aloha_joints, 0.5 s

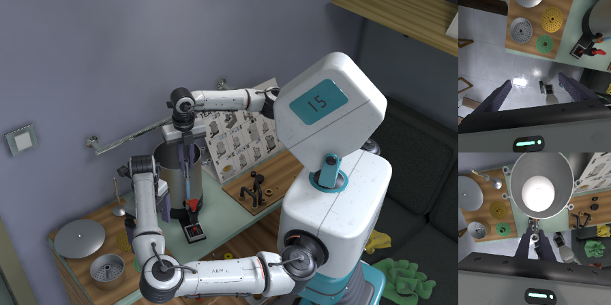R joints 102 8 -85 57 -84 102 -92, 555 -50 295, 0 0 -100, -61 -79 0, 20. L joints 104 46 -87 94 -79 102 -130, 478 240 291, 0 0 -100, 0 -100 0, 128. Torso joints 362. Base. Camera -160 923 1384, 37 -66 -65, -86 -51 1
[1.815, 0.801, -1.522, 1.641, -1.382, 1.780, -2.277, 1.00, 1.772, 0.133, -1.483, 0.993, -1.463, 1.779, -1.605, 0.15, 0.362, 0.000, 0.000, 0.000]

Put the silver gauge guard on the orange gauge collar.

[1.815, 0.802, -1.522, 1.642, -1.382, 1.780, -2.277, 1.00, 1.758, 0.147, -1.487, 1.013, -1.469, 1.766, -1.601, 0.08, 0.362, 0.000, 0.000, 0.000]
